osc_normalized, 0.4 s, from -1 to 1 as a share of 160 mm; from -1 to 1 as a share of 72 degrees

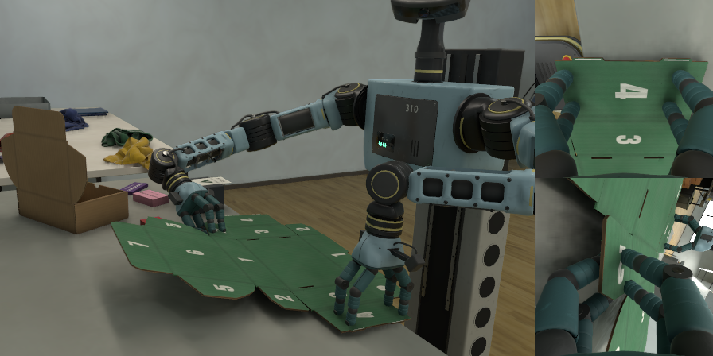R 508 -150 828, -29 80 -53, -37 41 83, 0, tips 18 -10 130, 19 4 130, -19 6 130, -19 -7 131. L 382 244 800, 10 0 -100, 100 -1 10, 95, tips 19 54 132, 19 -57 131, -19 -56 131, -19 51 132. Base. Camera 899 825 1210, -46 -86 -24, -88 47 2

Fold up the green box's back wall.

[-0.066, -0.009, 0.003, 0.081, -0.264, 0.065, 1.00, 0.000, 0.000, 0.000, 0.000, 0.000, 0.000, 0.000, 0.010, 0.004, 0.000, -0.002, -0.009, 0.004, -0.001, -0.022, 0.000, 0.045, 0.002, -0.72, 0.000, 0.000, 0.000, 0.000, -0.006, -0.003, 0.000, -0.013, -0.004, 0.000, 0.011, -0.003, 0.000, 0.000, 0.000]
